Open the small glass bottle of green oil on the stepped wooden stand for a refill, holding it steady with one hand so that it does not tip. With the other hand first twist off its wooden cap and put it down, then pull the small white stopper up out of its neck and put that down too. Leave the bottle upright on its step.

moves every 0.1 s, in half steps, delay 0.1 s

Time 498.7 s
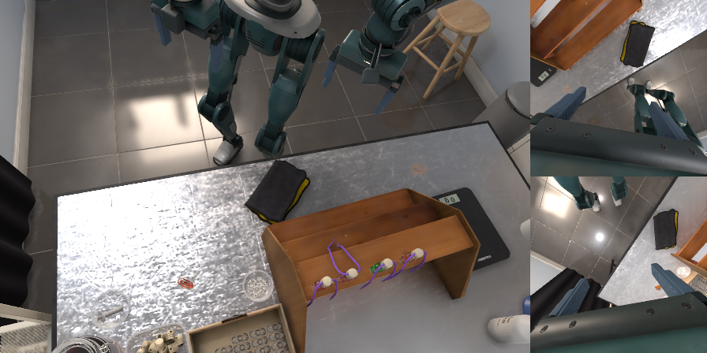C563 R473629380500600501587500450110e417587428 L555638366500600499414501551110e621570401

hold
E490510
E468533
E444559
E432571
E442561
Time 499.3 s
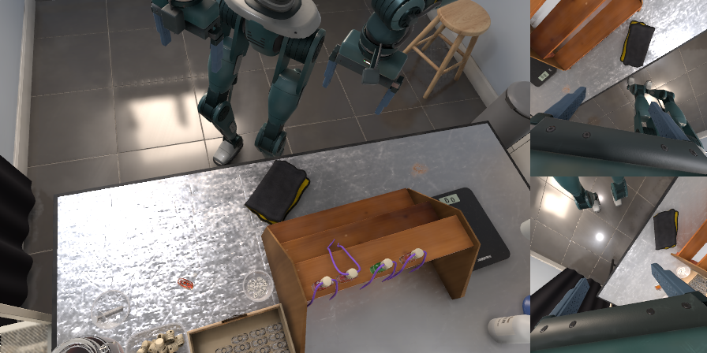C563 R473629380500600501587500450110e417587428 L555638366500600499414501551110e621570401

hold
hold
hold
hold
hold
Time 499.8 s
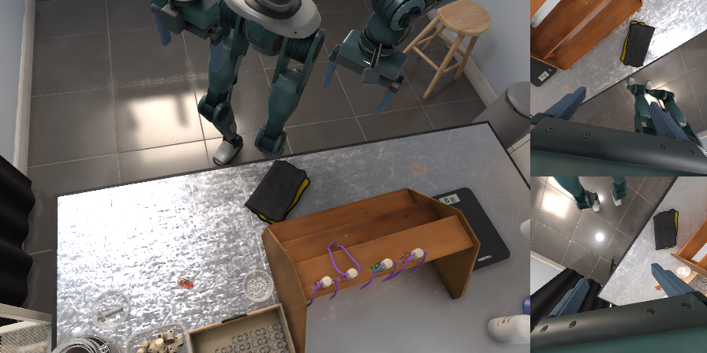C563 R473629380500600501587500450110e417587428 L555638366500600499414501551110e621570401

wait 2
L501504486492496500497
L504510470482490501490
L509516449468482504500
L512520431458476505493
L513522421452474505500
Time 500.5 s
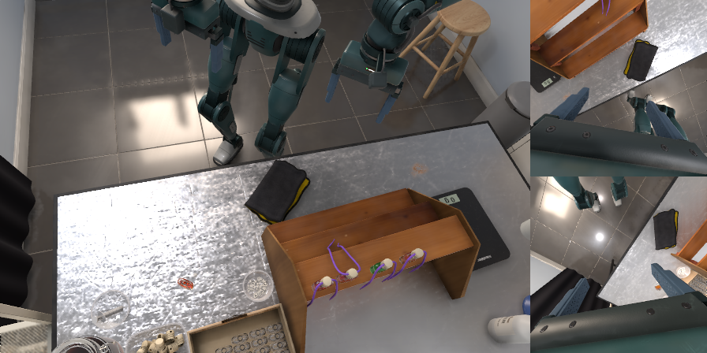C563 R473629380500600501587500450110e417587428 L557640358499599483409507542096e621569403

L513522419450474505493
L515520421450474505500
L515518421450474505493
L515516421450474505500
L515516421450474505493
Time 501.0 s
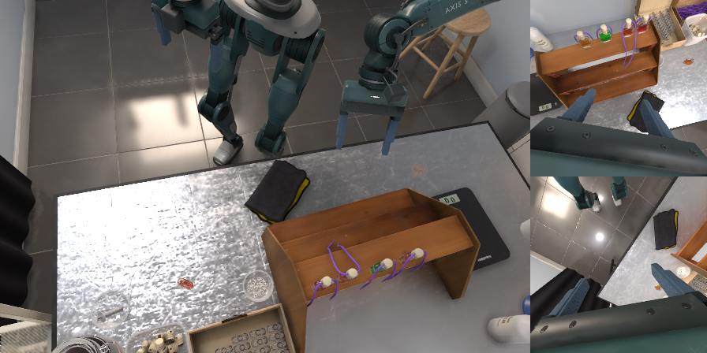C563 R473629380500600500587500450110e417587428 L560646338503582443402515515079e622572401

L515516423450474505500
L517516423448474505493
L517516425448472505500
L517516425450472505494
L519522425452474505500
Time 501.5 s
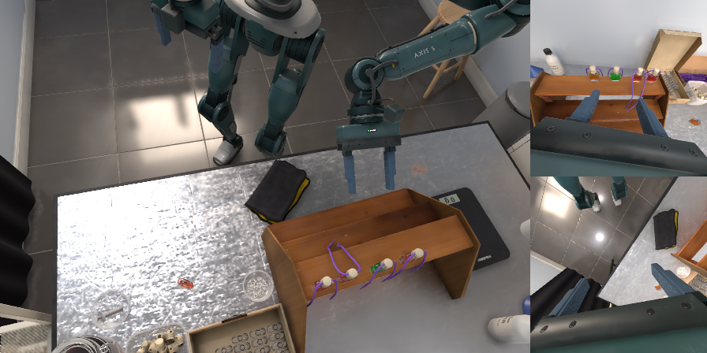C563 R473629380500600500587500450110e416587428 L564650318517550415401509486061e621596393

L521532427456476505500
L518544441470484502500
L515550453486492501500
L512542467
L507530480498498500500
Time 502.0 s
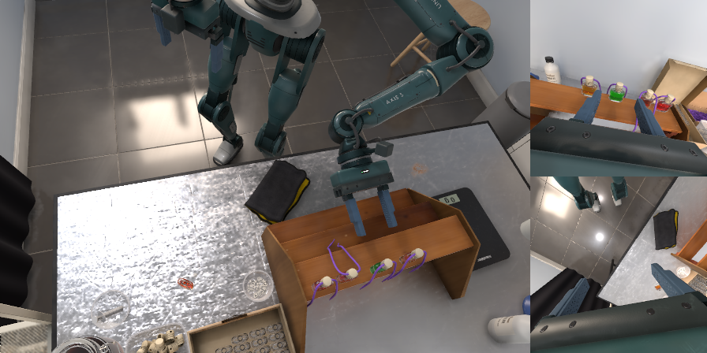C563 R473629380500600501587500450110e416587428 L568659302528527408404501471059e614622390

L503516490
hold
hold
hold
L502506494
L503512486500500500497
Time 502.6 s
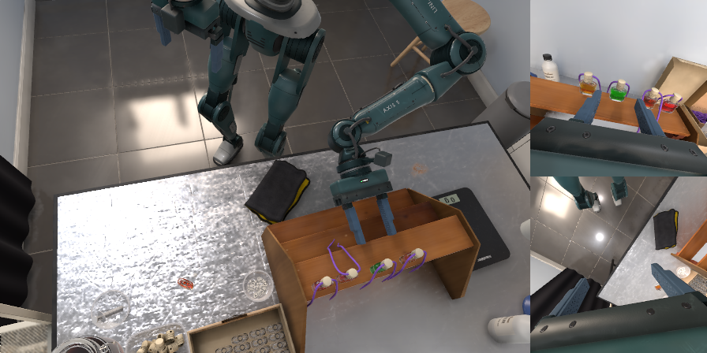C563 R473629380500600501587500450110e417587428 L569663299529526408405500470059e612625390

L505518478
L508522471
L510522469
L510522467
L510518465
